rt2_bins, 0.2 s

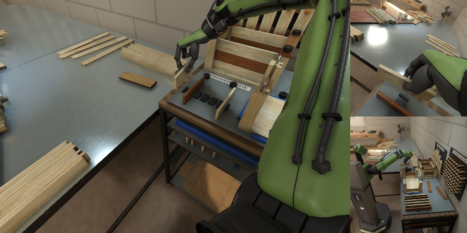R 539 -388 975, -10 20 -97, 87 50 2, 5, tips 15 37 124, 24 57 125, 6 57 125, -10 43 56. Base. Head -35 47. Camera 115 -46 1298, 56 -39 -73, -58 -82 0

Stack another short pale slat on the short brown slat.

0 123 139 143 124 126 147 255 128 128 128 128 128 128 128 128 128 128 128 128 128 128 128 128 128
